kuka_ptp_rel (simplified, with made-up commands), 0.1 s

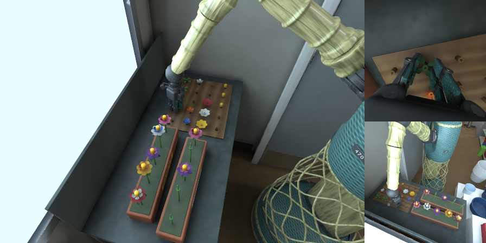R joints 128 25 -18 97 -1 -26 26, 672 -580 38, 1 -1 -100, -83 -56 0, 33. Torso joints 638. Base. Camera 808 222 912, -13 -62 -78, -97 22 -2

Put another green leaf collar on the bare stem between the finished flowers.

PTP_REL {A1 0.52, A2 -0.15, A3 -0.23, A4 0.17, A5 -0.01, A6 -0.30, A7 0.00}
GRIP(29.2)
